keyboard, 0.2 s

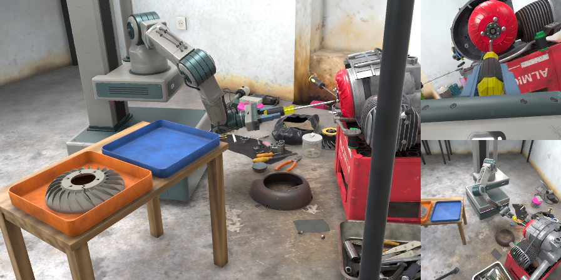R 216 619 1572, 97 -19 -12, -6 30 -95, 31. Base. Camera 952, -2 42 91, 100 6 0

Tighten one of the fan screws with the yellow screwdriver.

> d1 k25 e4 j3 x10
